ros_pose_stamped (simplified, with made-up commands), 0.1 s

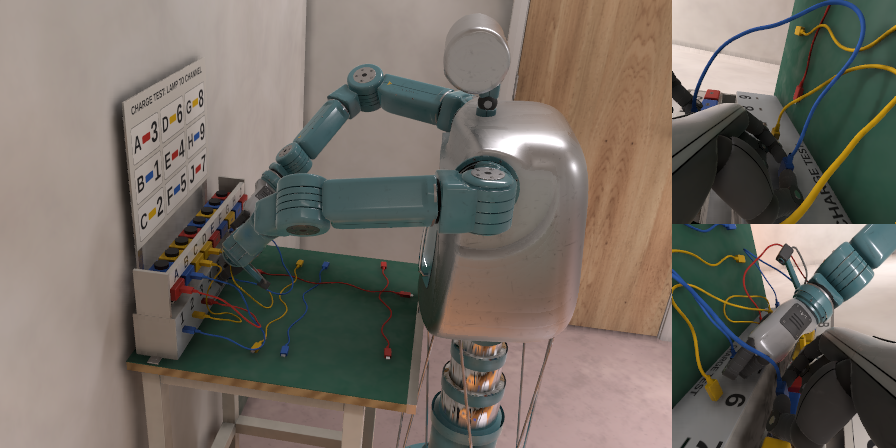R 593 -56 144, 65 4 -76, 1 100 6, 3, tips 15 34 106, 18 59 109, 6 45 63. L 604 -2 50, 56 -9 -82, 5 100 -7, 3, tips 17 -34 107, 18 -59 108, 6 -45 63. Base. Camera 155 1277 847, 13 -89 -43, -98 -17 5
right_pose: {position: {x: 0.5934, y: -0.0556, z: 0.1441}, orientation: {x: 0.017, y: 0.938, z: 0.028, w: 0.344}}
right_gripper: {position: 0.0035}
right_thumb: {thumb_x: 0.0151, thumb_y: 0.0337, thumb_z: 0.1061}
right_index: {index_x: 0.0183, index_y: 0.0591, index_z: 0.1086}
right_middle: {middle_x: 0.0064, middle_y: 0.0452, middle_z: 0.0628}
left_pose: {position: {x: 0.6044, y: -0.0020, z: 0.0501}, orientation: {x: 0.015, y: 0.955, z: -0.044, w: 0.294}}
left_gripper: {position: 0.0035}
left_thumb: {thumb_x: 0.0168, thumb_y: -0.0336, thumb_z: 0.1067}
left_index: {index_x: 0.0183, index_y: -0.0592, index_z: 0.1078}
left_middle: {middle_x: 0.0060, middle_y: -0.0451, middle_z: 0.0630}
base: {forward: 0.0000, left: 0.0000, turn_left: 0.000}

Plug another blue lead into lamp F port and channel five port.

right_pose: {position: {x: 0.5984, y: -0.0555, z: 0.1441}, orientation: {x: 0.016, y: 0.939, z: 0.030, w: 0.343}}
right_gripper: {position: 0.0001}
right_thumb: {thumb_x: 0.0162, thumb_y: 0.0408, thumb_z: 0.1023}
right_index: {index_x: 0.0201, index_y: 0.0496, index_z: 0.1034}
right_middle: {middle_x: 0.0064, middle_y: 0.0452, middle_z: 0.0629}
left_pose: {position: {x: 0.6083, y: -0.0014, z: 0.0502}, orientation: {x: 0.016, y: 0.955, z: -0.043, w: 0.292}}
left_gripper: {position: 0.0000}
left_thumb: {thumb_x: 0.0159, thumb_y: -0.0506, thumb_z: 0.0977}
left_index: {index_x: 0.0219, index_y: -0.0423, index_z: 0.0968}
left_middle: {middle_x: 0.0060, middle_y: -0.0451, middle_z: 0.0624}
